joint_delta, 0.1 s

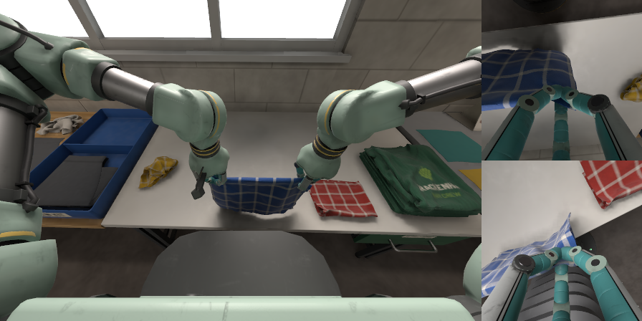R joints 129 39 -126 138 118 -74 -99, 362 -182 1041, 11 0 -99, -87 -48 -10, 0, tips 0 -6 147, 6 2 148, -9 5 149. L joints 113 24 -104 131 122 -91 64, 370 75 1042, 14 2 -99, -38 93 -4, 0, tips 0 6 148, 7 -2 149, -8 -6 149. Torso joints 397. Base. Head 0 49. Camera 103 -1 1429, 66 0 -75, 0 -100 0

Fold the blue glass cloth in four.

R448496489489457511503531t500524485i472485476m532482474 L455497484486468508490534t500476484i467517473m532520474 B500500500
